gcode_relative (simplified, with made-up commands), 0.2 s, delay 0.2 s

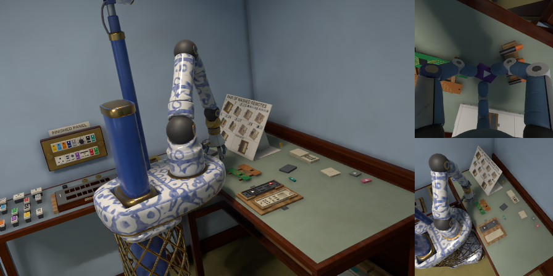R 328 201 57, 0 1 -100, 25 97 1, 26, tips 0 -20 132, 19 10 133, -20 10 133. Base. Camera -507 -1152 760, 48 81 -34, 83 -54 -13

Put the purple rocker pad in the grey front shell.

G91 G1 X1.7 Y-58.1 Z0.3 A0.0 B0.0 C1.4 S11.5
